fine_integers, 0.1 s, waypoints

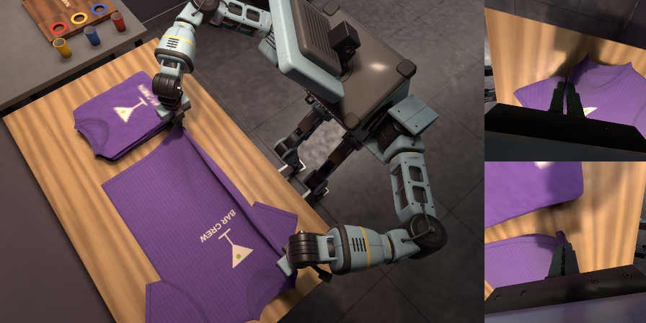R 572 -280 110, 0 1 -100, -100 -2 0, 3. L 569 341 111, -1 1 -100, 100 0 -1, 7. Base. Camera 785 355 1114, -27 -33 -90, -79 61 1
57153,-28025,10964,-22378,21958,46,349,56900,34065,11072,-22109,-22175,-14,735,0,0,0

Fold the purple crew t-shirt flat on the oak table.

57562,-28154,15163,-22481,21893,-5,95,57245,34113,15284,-22203,-22146,-112,715,-6,4,2
